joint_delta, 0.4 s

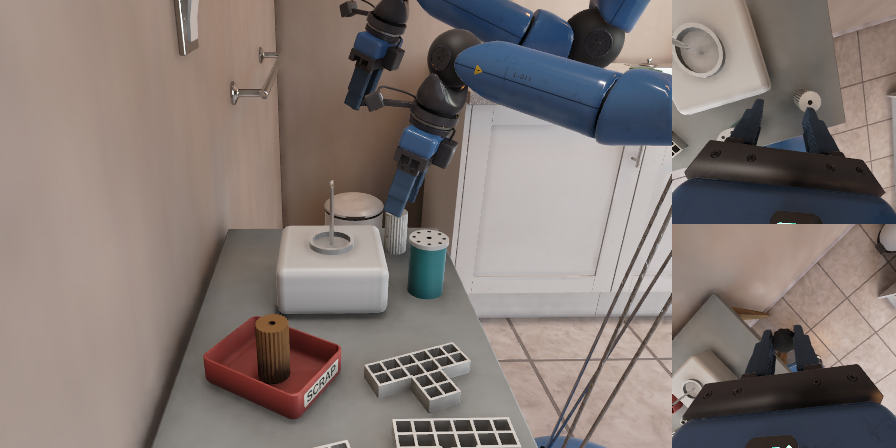R joints -5 13 100 -7 -94 -160, 581 -198 216, 34 -10 -93, -28 -96 0, 28. L joints -31 2 96 -6 -83 -159, 461 15 110, 28 -4 -96, -16 -99 -1, 56. Torso joints 831. Base. Camera 353 809 428, 23 -88 -41, -97 -26 1

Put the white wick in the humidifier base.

R500500500500500500472 L454511482505514494500 B500500500
